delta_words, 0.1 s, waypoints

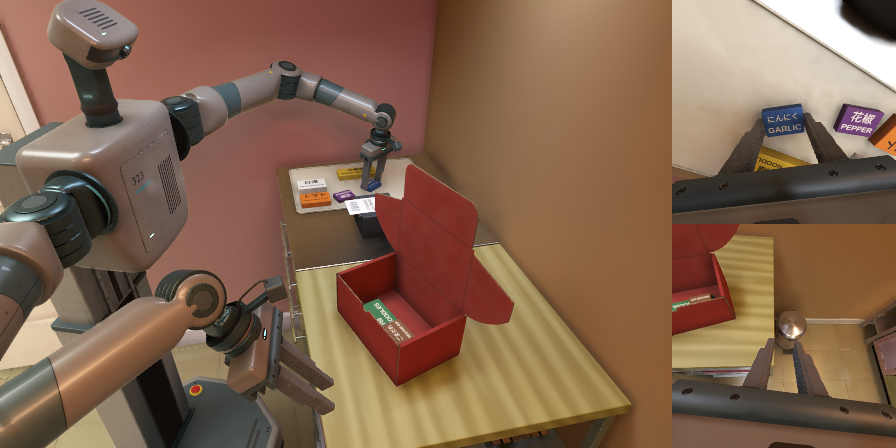R -30 593 418, 61 79 2, 4 0 -100, 30. L 112 792 1428, -12 98 12, -69 0 -72, 63. Base. Camera 1745, -1 56 83, 100 2 0

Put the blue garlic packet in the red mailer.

R near 1 L up 30 tipaway 0 close 3 B500500500
